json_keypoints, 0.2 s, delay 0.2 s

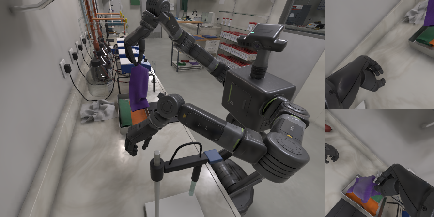R 606 -97 328, 0 0 -100, 99 14 -1, 0, tips 16 37 126, 21 53 126, 3 49 127, -12 47 122, -28 49 109. L 645 160 92, 1 -1 -100, -99 17 -1, 15, tips 15 -32 124, 21 -62 125, 4 -62 125, -13 -63 122, -27 -65 110. Base. Camera 675 561 547, -23 -79 -57, -96 26 2
{"right": {"points": [607.0, -96.4, 447.6, 596.5, -98.4, 327.7, 616.3, -95.5, 327.6], "thumb": [15.9, 37.0, 125.7], "index": [21.2, 52.7, 126.2], "middle": [3.5, 49.4, 126.7], "ring": [-12.5, 47.2, 121.6], "little": [-27.9, 48.9, 109.3]}, "left": {"points": [643.0, 160.4, 212.1, 627.1, 162.5, 91.9, 662.0, 156.6, 92.4], "thumb": [14.9, -31.5, 124.2], "index": [20.8, -61.9, 125.0], "middle": [4.0, -62.1, 125.1], "ring": [-12.8, -62.9, 121.6], "little": [-27.2, -65.2, 109.5]}, "base": [0.0, 0.0, 0.000]}

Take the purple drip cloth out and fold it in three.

{"right": {"points": [607.0, -96.3, 447.7, 596.5, -98.3, 327.7, 616.3, -95.5, 327.6], "thumb": [16.2, 54.0, 120.0], "index": [20.3, 43.8, 123.0], "middle": [4.3, 43.4, 123.6], "ring": [-12.5, 47.9, 121.6], "little": [-27.8, 49.7, 109.3]}, "left": {"points": [642.9, 160.4, 212.2, 627.0, 162.5, 92.0, 662.0, 156.6, 92.4], "thumb": [15.1, -31.3, 123.9], "index": [20.9, -62.3, 125.0], "middle": [3.9, -62.4, 125.1], "little": [-27.1, -65.2, 109.5]}, "base": [-0.1, 0.0, 0.000]}
